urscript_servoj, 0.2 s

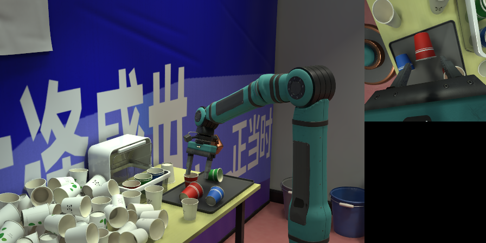R joints 32 -2 118 18 71 64, 532 -217 826, 7 30 -95, 98 -22 0, 75. Camera -174 1451 1462, 41 -88 -23, -91 -42 0
servoj([0.5557, -0.0430, 2.0585, 0.3098, 1.2403, 1.1194])
rq_move(82)

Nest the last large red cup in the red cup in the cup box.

servoj([0.5546, -0.0198, 2.1012, 0.3170, 1.1761, 1.0989])
rq_move(72)
